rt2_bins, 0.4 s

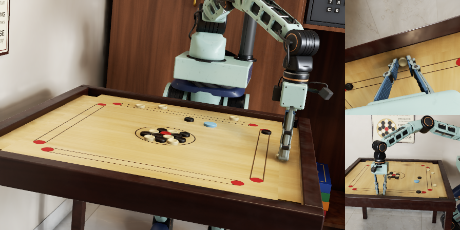R 622 316 27, 0 1 -100, 100 1 0, 29. Base. Camera 1981 273 428, -95 -18 -25, -22 97 11

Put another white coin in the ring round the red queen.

0 123 98 145 128 128 128 211 128 128 128
